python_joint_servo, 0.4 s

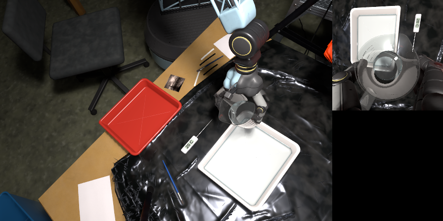R joints 2 52 23 91 130 -31 5, 862 158 180, 31 -4 -95, -66 -73 -18, 105, tips 0 -67 176, 30 58 178, 0 62 178, -30 57 178. Torso joints 303. Camera 1229 24 985, -44 -14 -89, 4 98 -18
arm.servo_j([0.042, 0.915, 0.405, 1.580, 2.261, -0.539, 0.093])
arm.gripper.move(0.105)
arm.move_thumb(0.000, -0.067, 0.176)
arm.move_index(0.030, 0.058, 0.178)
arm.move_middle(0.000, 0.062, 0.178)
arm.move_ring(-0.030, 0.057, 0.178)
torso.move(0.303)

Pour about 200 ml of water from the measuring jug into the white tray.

arm.servo_j([0.109, 1.117, 0.631, 1.256, 2.442, -0.693, -0.004])
arm.gripper.move(0.091)
arm.move_thumb(0.000, -0.039, 0.175)
arm.move_index(0.030, 0.043, 0.178)
arm.move_middle(0.000, 0.043, 0.178)
arm.move_ring(-0.030, 0.043, 0.178)
